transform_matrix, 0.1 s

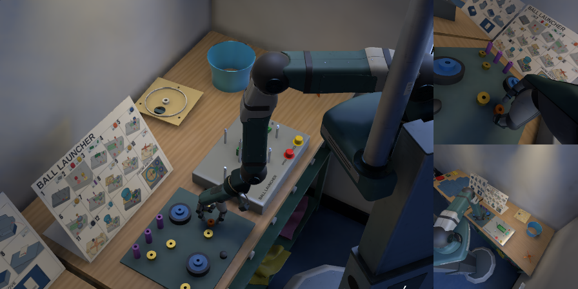R 216 463 874, -13 8 -99, 54 84 0, 18, tips 16 24 124, 15 70 126, 7 44 74. Base. Camera -683 785 2249, 63 -24 -74, -35 -94 0
matrix: -0.830 0.543 -0.130 0.216 0.537 0.840 0.083 0.463 0.154 -0.001 -0.988 0.874; gripper: 0.018; thumb: 0.016 0.024 0.124; index: 0.015 0.070 0.126; middle: 0.007 0.044 0.074
base: 0.000 0.000 0.000

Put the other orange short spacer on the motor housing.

matrix: -0.829 0.544 -0.128 0.216 0.537 0.839 0.083 0.463 0.153 0.000 -0.988 0.865; gripper: 0.012; thumb: 0.016 0.028 0.124; index: 0.015 0.064 0.126
